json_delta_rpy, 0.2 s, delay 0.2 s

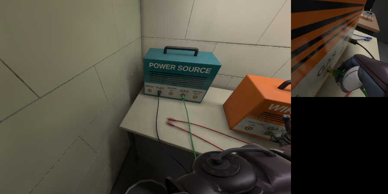R 11 -718 858, 41 -16 -90, -68 -72 -18, 0, tips 13 40 99, 19 46 104, 4 33 97, -9 37 47, -18 35 43. Base. Head -28 43. Camera 119 -42 1360, 65 -34 -68, -46 -89 0

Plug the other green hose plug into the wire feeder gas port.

{"arm": {"position": {"x": 3.8, "y": -2.0, "z": -0.7}, "thumb": {"thumb_x": 0.0, "thumb_y": 0.6, "thumb_z": -1.5}, "middle": {"middle_x": 0.0, "middle_y": -1.6, "middle_z": -1.0}}}
